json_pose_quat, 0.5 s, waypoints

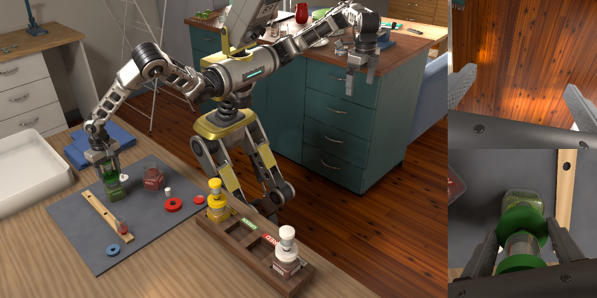R -5 -601 113, 0 0 -100, 17 -99 0, 59. L 475 141 331, 0 0 -100, 0 100 0, 110. Base. Camera 1089 -933 894, -66 51 -56, 65 76 -8
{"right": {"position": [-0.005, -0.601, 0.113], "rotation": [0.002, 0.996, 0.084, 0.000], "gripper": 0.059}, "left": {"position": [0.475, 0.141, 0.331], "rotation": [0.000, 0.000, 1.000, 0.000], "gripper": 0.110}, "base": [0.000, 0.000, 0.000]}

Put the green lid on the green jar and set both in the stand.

{"right": {"position": [-0.005, -0.600, 0.109], "rotation": [0.002, 0.895, -0.446, -0.001], "gripper": 0.049}}
